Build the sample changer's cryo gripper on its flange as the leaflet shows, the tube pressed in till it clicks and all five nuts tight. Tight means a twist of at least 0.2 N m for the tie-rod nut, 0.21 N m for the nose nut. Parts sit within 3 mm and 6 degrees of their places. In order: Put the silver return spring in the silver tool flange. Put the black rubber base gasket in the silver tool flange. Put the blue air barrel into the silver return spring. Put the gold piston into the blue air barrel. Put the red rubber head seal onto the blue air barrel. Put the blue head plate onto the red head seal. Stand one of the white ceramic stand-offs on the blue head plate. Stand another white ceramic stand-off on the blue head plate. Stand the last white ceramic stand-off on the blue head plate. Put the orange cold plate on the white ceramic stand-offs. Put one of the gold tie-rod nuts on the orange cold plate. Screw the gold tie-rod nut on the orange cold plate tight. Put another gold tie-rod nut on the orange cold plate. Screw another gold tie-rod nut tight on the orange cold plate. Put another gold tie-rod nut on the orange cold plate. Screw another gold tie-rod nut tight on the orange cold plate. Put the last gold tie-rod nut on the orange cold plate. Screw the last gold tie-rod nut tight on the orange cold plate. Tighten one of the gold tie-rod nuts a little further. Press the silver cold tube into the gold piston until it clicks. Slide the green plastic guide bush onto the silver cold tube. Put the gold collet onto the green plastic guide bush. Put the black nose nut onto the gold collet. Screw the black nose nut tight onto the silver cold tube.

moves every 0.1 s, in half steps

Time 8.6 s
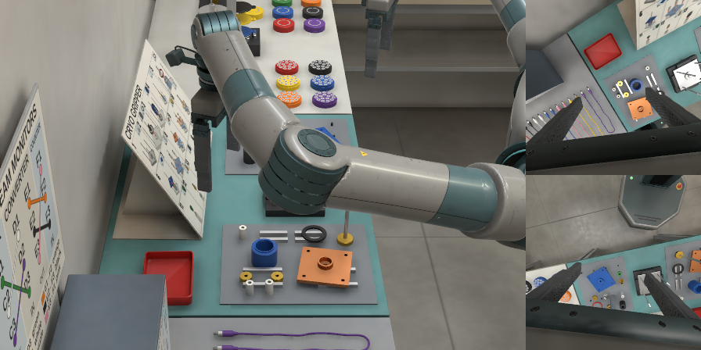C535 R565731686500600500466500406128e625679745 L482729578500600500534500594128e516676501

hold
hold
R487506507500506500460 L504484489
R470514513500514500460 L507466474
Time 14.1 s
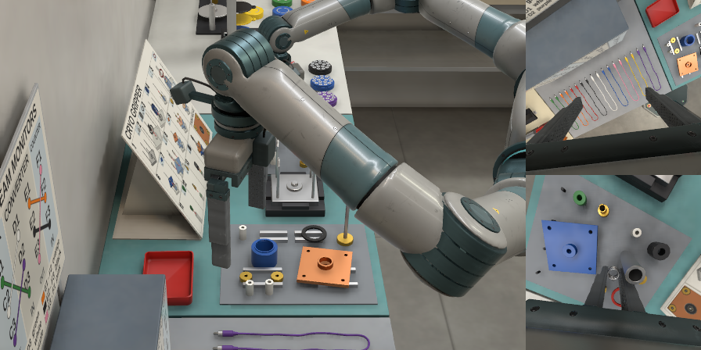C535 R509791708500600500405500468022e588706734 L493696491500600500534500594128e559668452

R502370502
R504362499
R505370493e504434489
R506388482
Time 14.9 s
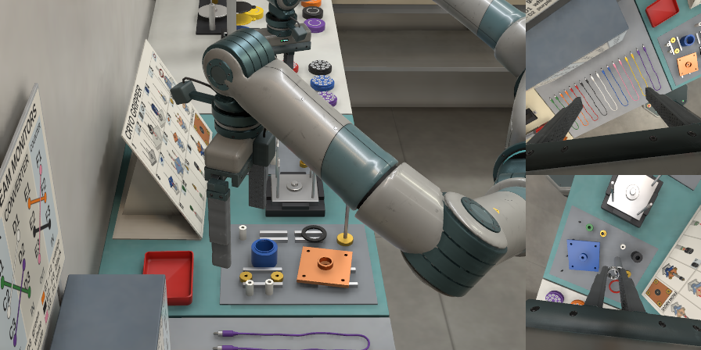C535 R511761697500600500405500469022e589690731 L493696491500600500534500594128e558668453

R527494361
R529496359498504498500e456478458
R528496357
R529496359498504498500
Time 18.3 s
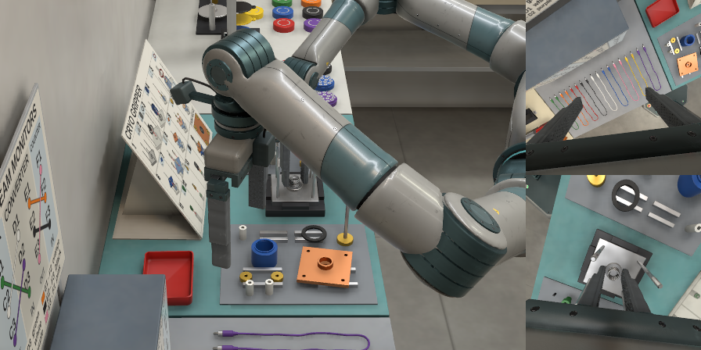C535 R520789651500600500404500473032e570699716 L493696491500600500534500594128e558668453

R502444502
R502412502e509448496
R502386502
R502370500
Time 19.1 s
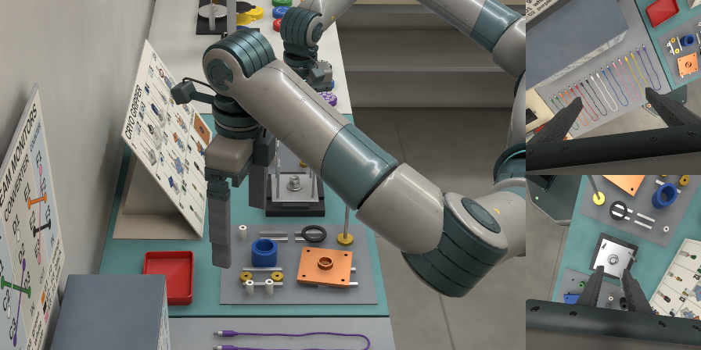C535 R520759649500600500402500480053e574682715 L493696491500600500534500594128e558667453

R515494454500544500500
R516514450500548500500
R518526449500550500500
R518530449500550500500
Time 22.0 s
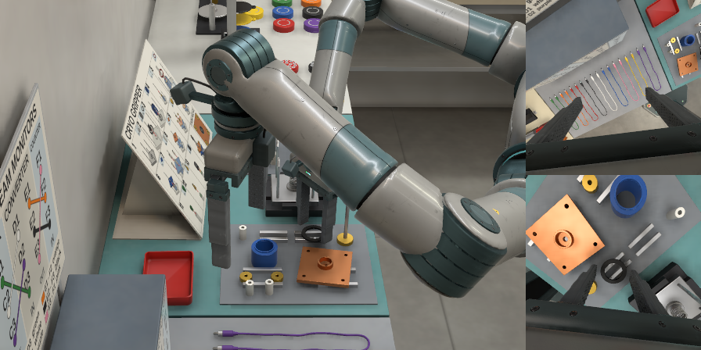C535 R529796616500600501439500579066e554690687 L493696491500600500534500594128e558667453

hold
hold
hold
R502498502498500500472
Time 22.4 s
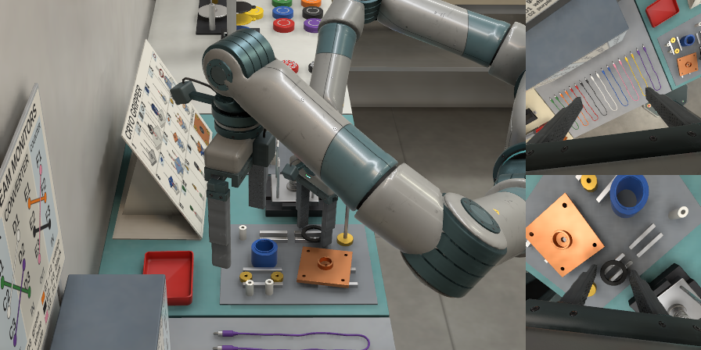C535 R529797616500600500439500579066e554691687 L493696491500600500534500594128e558667453

hold
hold
hold
hold
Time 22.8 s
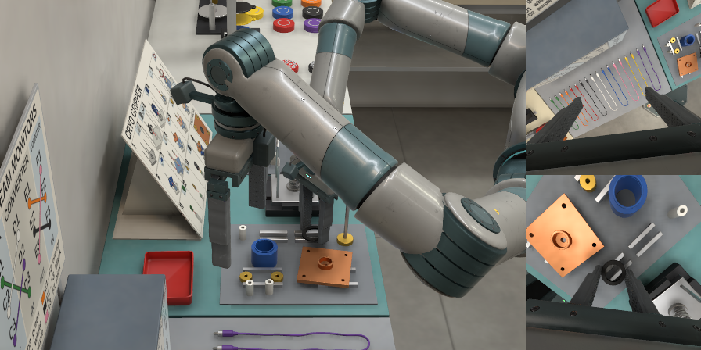C535 R529797616500600500440500580048e554691687 L493696491500600500534500594128e558667453

hold
R502482502
R502464502
R500428502
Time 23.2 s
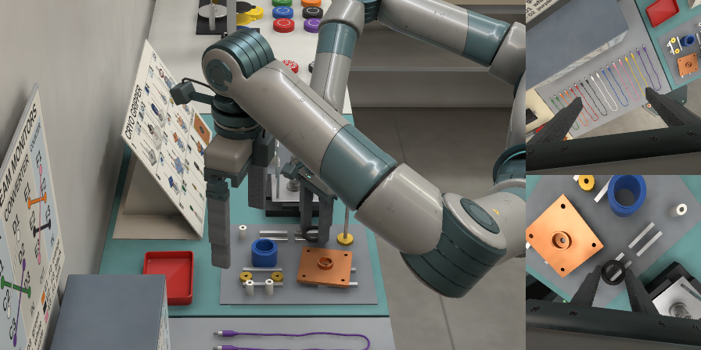C535 R529797616500600500441500581048e554690687 L493696491500600500534500594128e558667453

R500390502
R504370501
R504374501500500500500e530428506
R500376508500502500500e534426507
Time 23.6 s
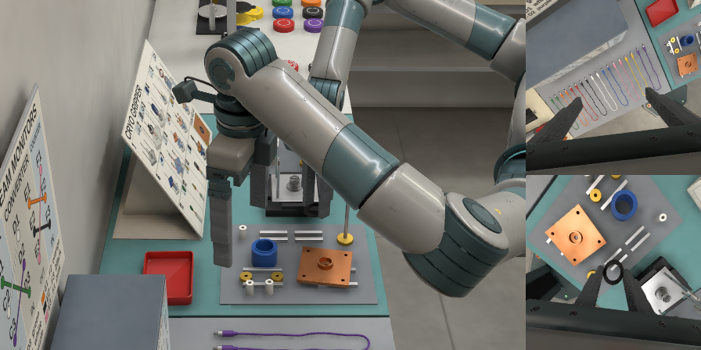C535 R529779616499600500439500580040e559679690 L494696491500600500534500594128e559667453

R498384519500506500500e536436513
R493406542500514498500
R487432572500522498500
R478458599500530498500
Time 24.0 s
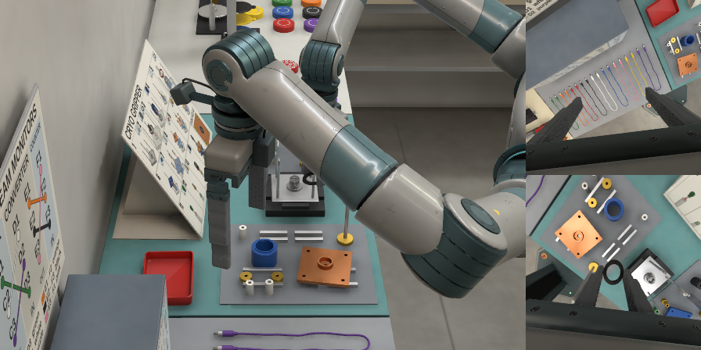C535 R528763620500600500443500582040e565670694 L493696491500600500534500594128e558667453

R473476619500534500500
R472488625502536500500
R471498623502536500500
R475518604502532500500e529516549
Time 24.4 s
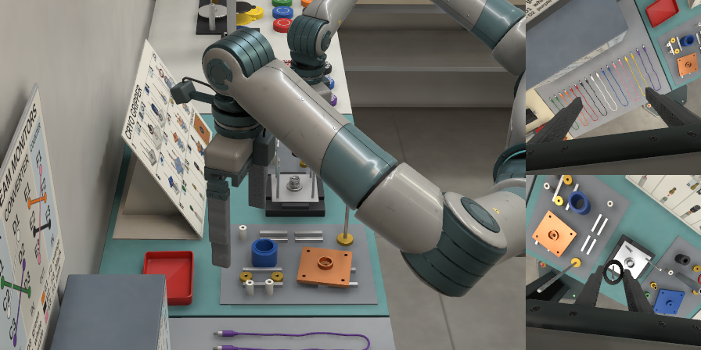C535 R522759641500600500462500592040e573671707 L493696491500600500534500594128e558667453

R483544581500524500500e516526537
R491576551500514500500
R496602528500508500500
R500614510
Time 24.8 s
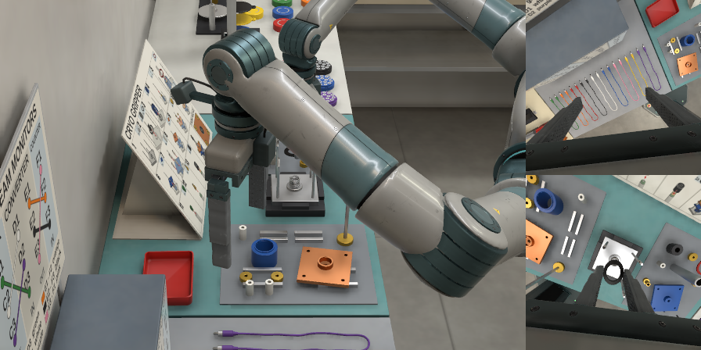C535 R520770651501600499472501596040e574677712 L493696491500600500534500594128e558667453

R502612502
R504592501
R504566501500500502500
R502538502
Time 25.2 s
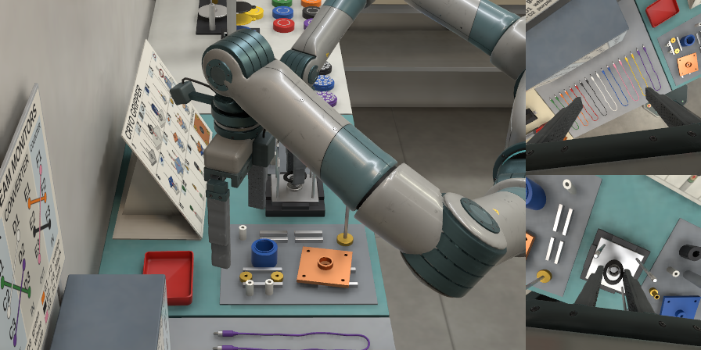C535 R520786651501600500473501596040e570686712 L493696491500600500534500594128e558667453

hold
hold
hold
hold
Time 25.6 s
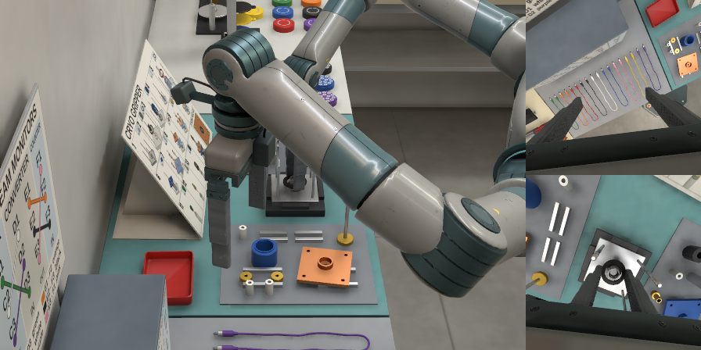C535 R520789651500600500473500596047e570687712 L493696491500600500534500594128e559667453

hold
R502504502500500500500
R504508501502500498500
R504514501
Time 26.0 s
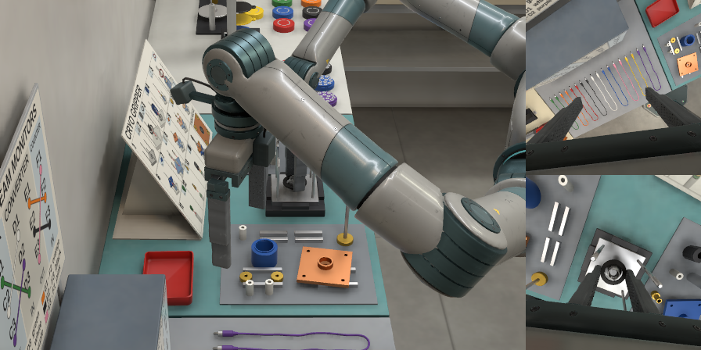C535 R520789651500600500473500596051e569688712 L493696491500600500534500594128e558667453

R502514502
R502514502
R502514502
hold
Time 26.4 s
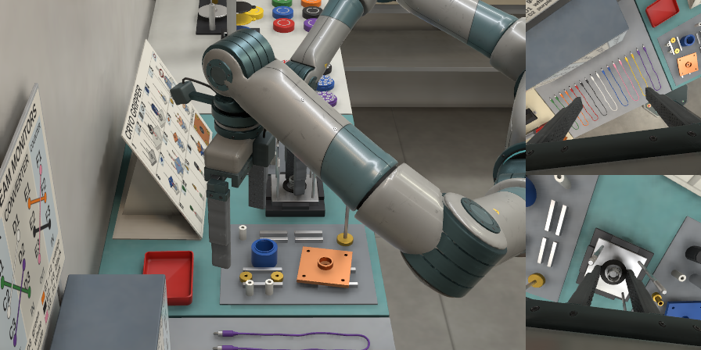C535 R520792651501600501473500596052e569689711 L493696491500600500534500594128e558667453

hold
hold
R504502501500500498511
hold
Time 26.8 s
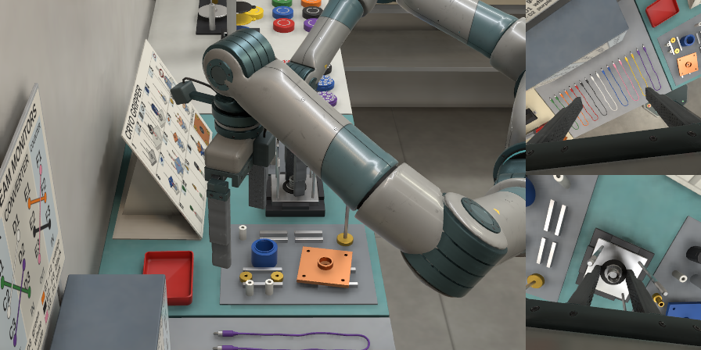C535 R520792651502600500473500596063e568690711 L493696491500600500534500594128e558667453

hold
hold
R502492500e499490494
R502474500e503482497
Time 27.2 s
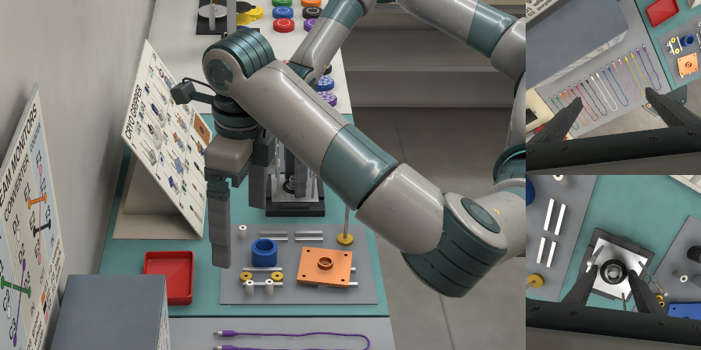C535 R520792651502600500473500596063e568689711 L493696491500600500534500594128e558667453

R502444500e510466498
R502408502
R502382498
R501366494
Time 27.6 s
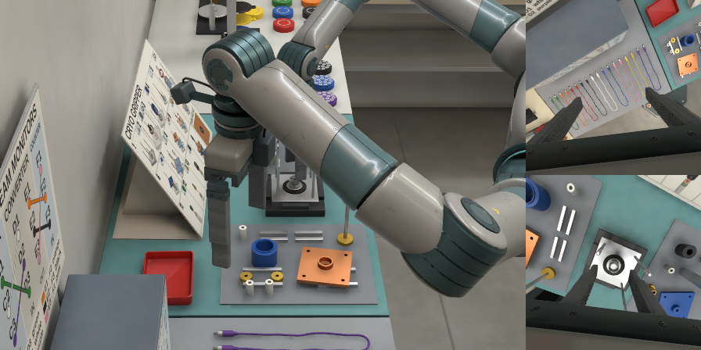C535 R520778651502600500473500596063e571682711 L493696491500600500534500594128e559667453

R495374477500500500504
R485396450
R476432419500498500500e467462432
R466468391500498502500
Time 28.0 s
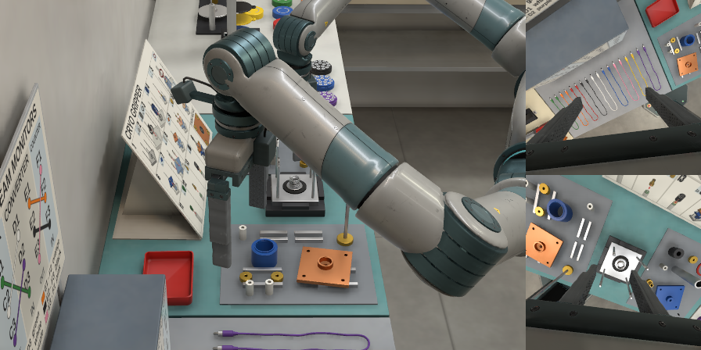C535 R517762642502600500473500596067e571673706 L493696491500600500534500594128e558667453

R463496375500496502500
R461512367
R461518365
R458520364498498502500
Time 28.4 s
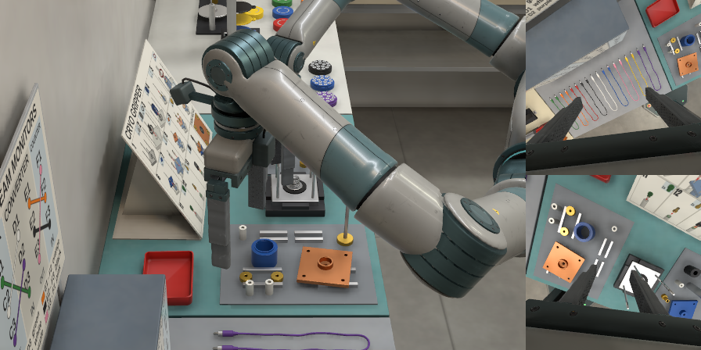C535 R510763621502600501471500596067e561673688 L493696491500600500534500594128e558667453

R459528368
R462542373499498504500
R468564392499498504500e455546395
R476588419
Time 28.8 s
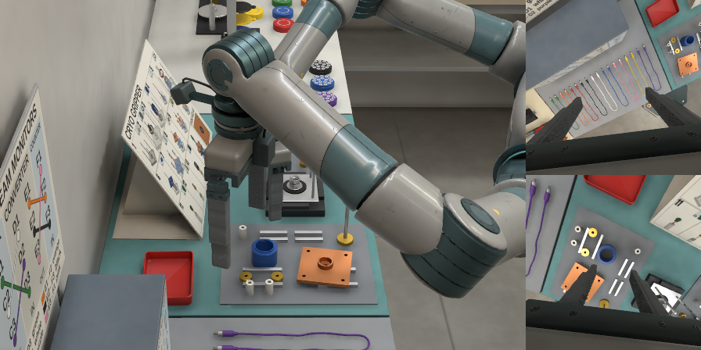C535 R504771600501600501470500595067e552679669 L493696491500600500534500594128e558667453

R485594452498498502500
R495582477
R498556492
hold
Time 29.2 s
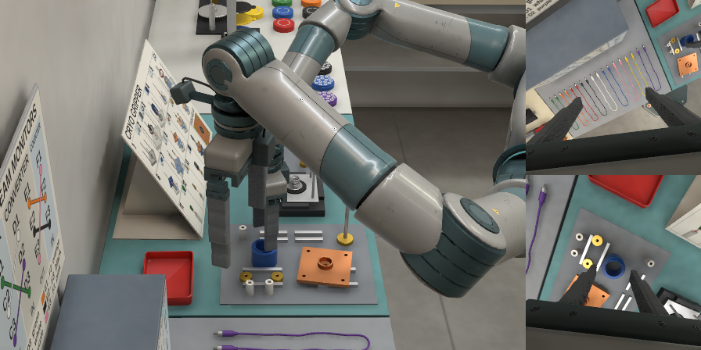C535 R503784596500600500469500595067e548687663 L493696491500600500534500594128e558667453

hold
hold
hold
hold
R503512503
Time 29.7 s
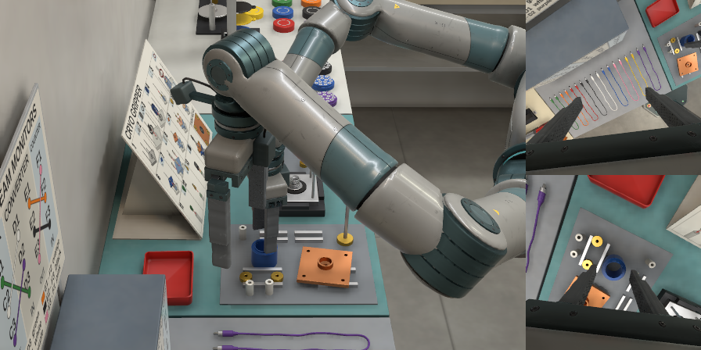C535 R503785596500600500469500595067e548688663 L493696491500600500534500594128e559667453

R503526503
R503538503
R502542502
R502538502
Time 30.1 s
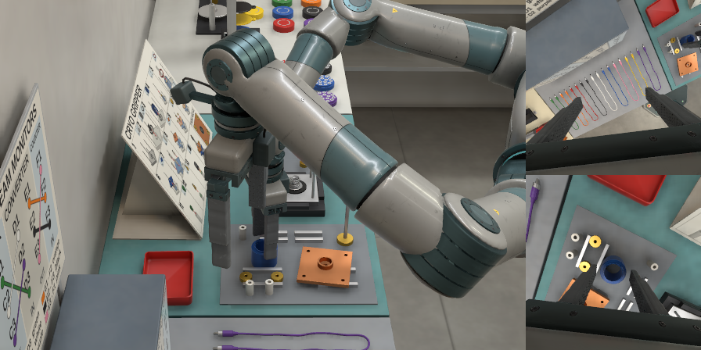C535 R503789596500600500469500595067e547692663 L493696491500600500534500594128e558667453

R504532501
R502520502
hold
hold
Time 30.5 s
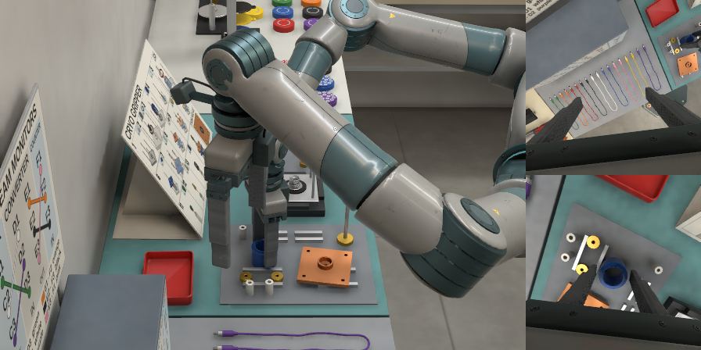C535 R503794596500600500469500595067e546694662 L493696491500600500534500594128e558667453

hold
R502498502500500500475
hold
hold
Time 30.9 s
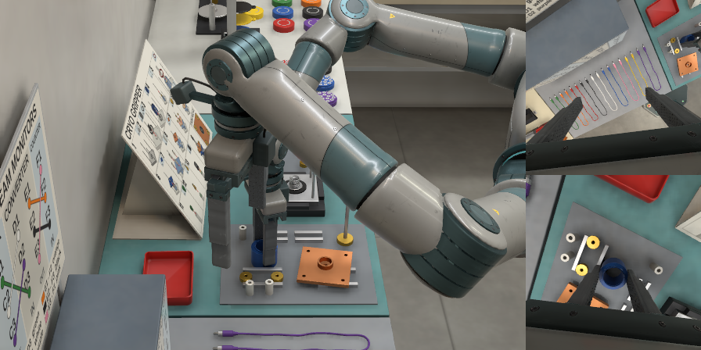C535 R503795596500600500469500595052e546694662 L493696491500600500534500594128e558667453

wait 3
R504480499
R504458499
R502422502
R502394502
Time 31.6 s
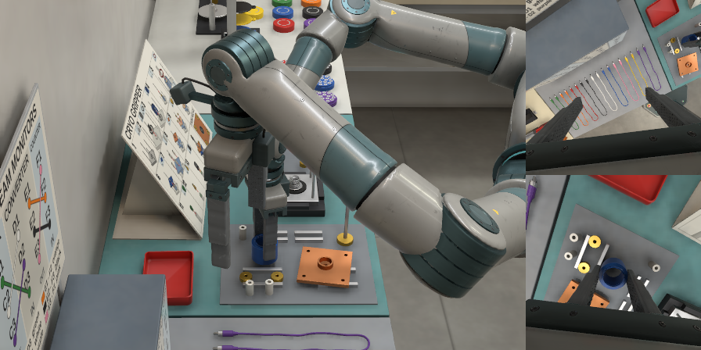C535 R503789596500600500469500595052e547691663 L493696491500600500534500594128e558667453

R503376503
R506374511
R513394534
R521420561500502500500
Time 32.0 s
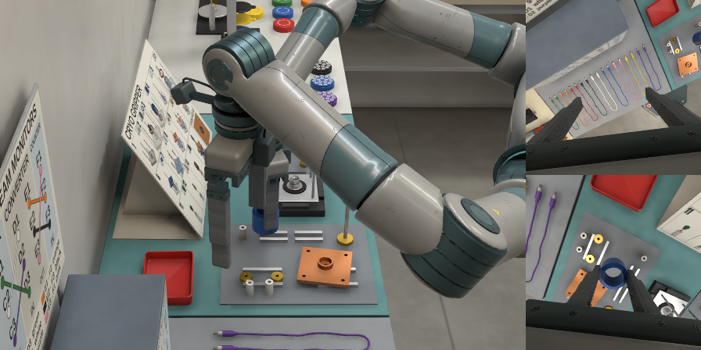C535 R503770598500600500469500595052e551680666 L493696491500600500534500594128e559667453

R533444593e538456582
R540456616
R544462630500502500500
R545464633
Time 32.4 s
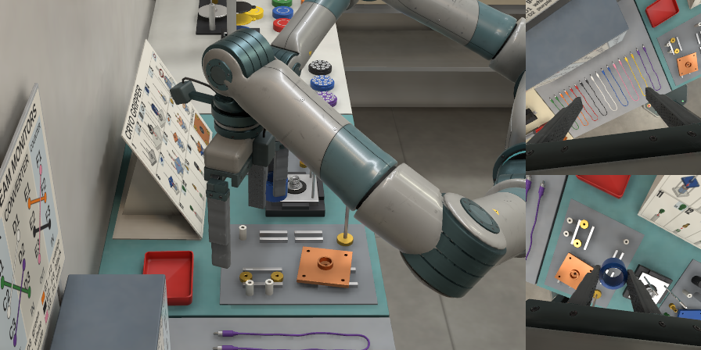C535 R508762615499600500470500596052e558673682 L493696491500600500534500594128e558667453

R546464635502502498500
R546466635502502498500
R545466631e571484599
R543472624500504500500
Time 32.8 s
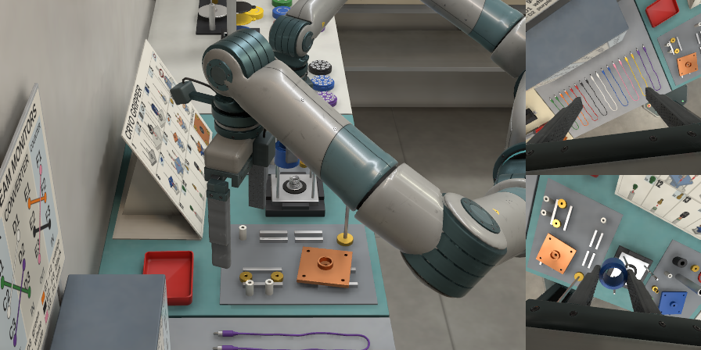C535 R514757634500600500471500596052e569670700 L493696491500600500534500594128e559667453

R536490601
R528518574
R516558544
R509594521502500498500
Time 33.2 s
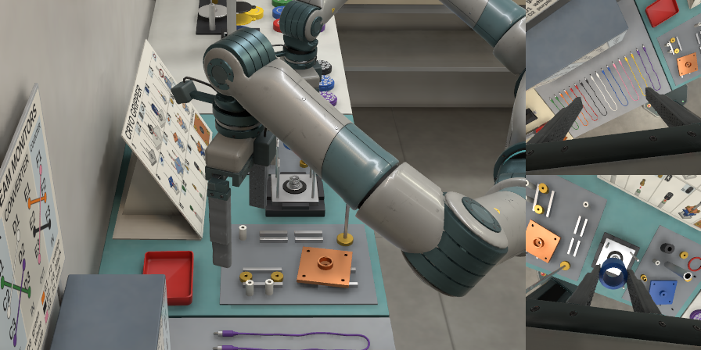C535 R519758650499600500473500596052e576671711 L493696491500600500534500594128e558667453

R504618507e470560502
R503620503e469562499
R504600501e475552499
R504574501
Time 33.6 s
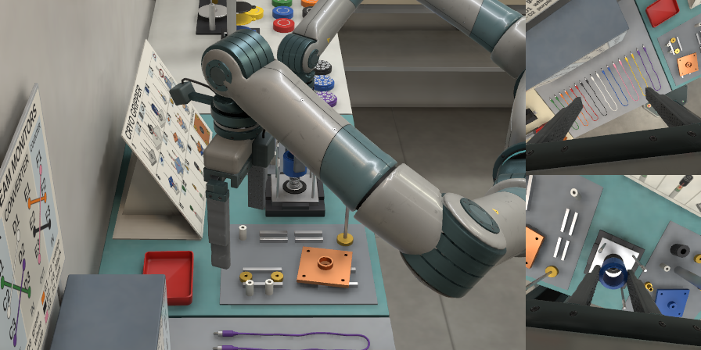C535 R519776651501600500473500596052e572681712 L493696491500600500534500594128e558668453

R504542501
hold
hold
hold
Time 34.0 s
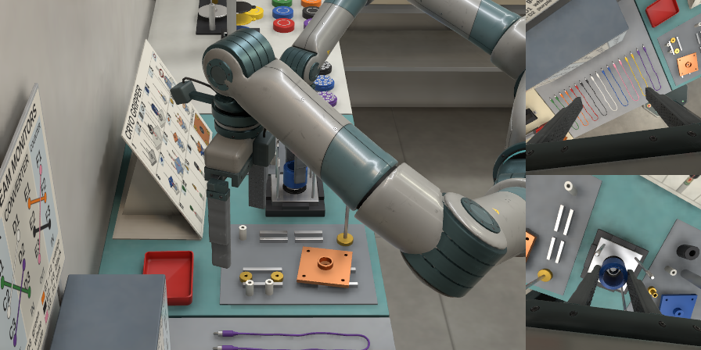C535 R520783651500600500473500596052e571684712 L493696491500600500534500594128e559667453

hold
R500504500
R500510500
R500514500
R502514502
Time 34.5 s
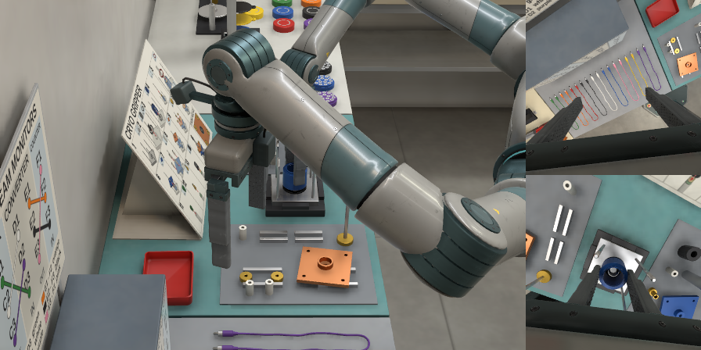C535 R519785651500600500473500596052e570685711 L493696491500600500534500594128e559667453

hold
R504504501
hold
hold
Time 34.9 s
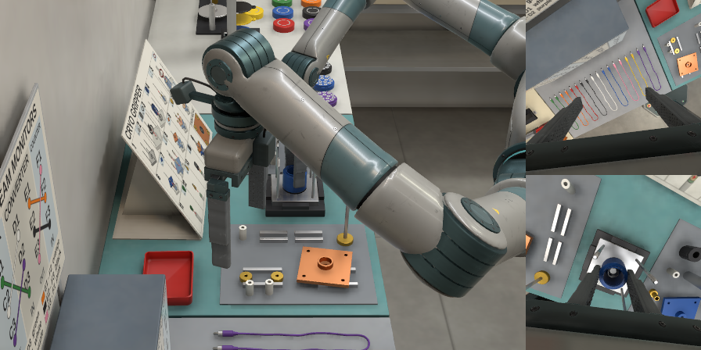C535 R519786651500600500473500596052e570686712 L493696491500600500534500594128e558667453

hold
R502500500500500500511
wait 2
R502498502
R502496502
